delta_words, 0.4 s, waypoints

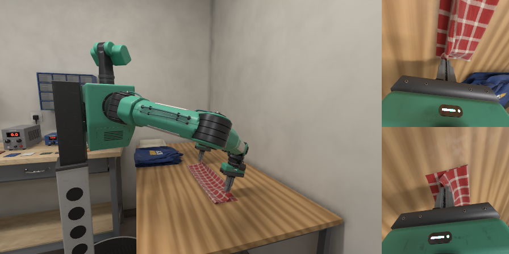R 183 430 822, -24 97 -6, -93 -24 -27, 3. L 70 430 1254, -24 97 -7, -93 -24 -28, 2. Base. Camera 477, 0 15 99, 100 -1 0

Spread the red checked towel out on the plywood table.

R right 1 up 1 tipleft 1 close 1 L right 0 tipaway 0 close 2 B500500500
